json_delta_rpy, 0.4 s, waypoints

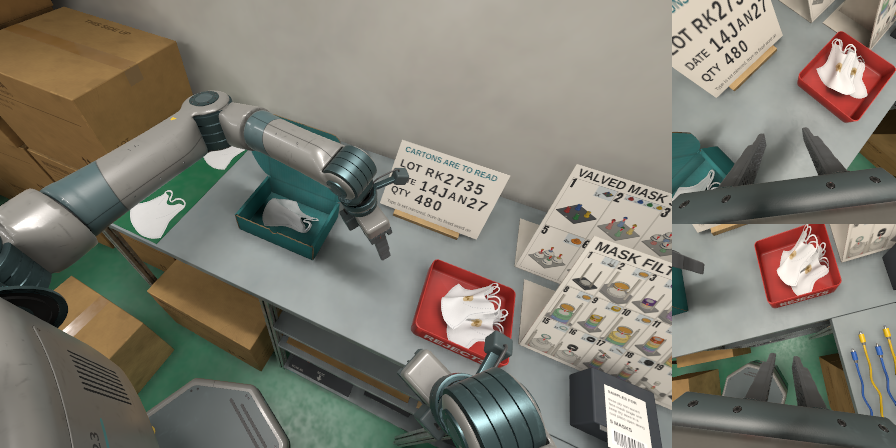R 500 -246 160, 20 15 -97, 9 -99 -14, 31. L 662 28 137, 33 -14 -93, -24 -97 6, 67. Base. Camera 296 -205 750, 42 43 -80, 77 -63 7

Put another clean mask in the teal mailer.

{"right": {"position": {"x": 0.3, "y": 0.0, "z": 0.2}}, "left": {"position": {"x": -67.8, "y": 132.6, "z": -0.7}, "rotation": {"roll": 0.2, "pitch": 4.7, "yaw": 10.6}, "grip": 0.55}, "base": {"forward": 0.0, "left": -0.2, "turn_left": 0.0}}
